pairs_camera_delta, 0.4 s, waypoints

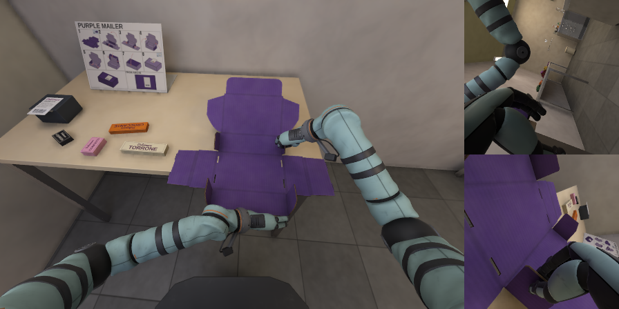R 181 -30 612, 10 22 97, -99 -3 11, 0, tips 12 34 104, 17 44 104, 6 44 105. L 129 204 544, 50 22 84, -86 19 47, 50, tips 13 -8 105, 18 -70 105, 5 -71 105. Base. Head 0 42. Camera 1328, 0 -62 -78

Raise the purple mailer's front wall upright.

R: position x=-2 y=+28 z=-5 rotation rx=+0.1 ry=-1.4 rz=-0.4 thumb thumb_x=+4 thumb_y=+30 thumb_z=-17 index index_x=+0 index_y=-17 index_z=-9 middle middle_x=-1 middle_y=-13 middle_z=-7 | L: position x=+0 y=-2 z=+2 rotation rx=-0.2 ry=-0.3 rz=-0.3 grip=-1 thumb thumb_x=+0 thumb_y=+0 thumb_z=+0 index index_x=+0 index_y=+0 index_z=+0 middle middle_x=-3 middle_y=+2 middle_z=+0 | base forward=+0 left=+0 turn_left=+0.0 | head pan=-0.2 tilt=-0.1
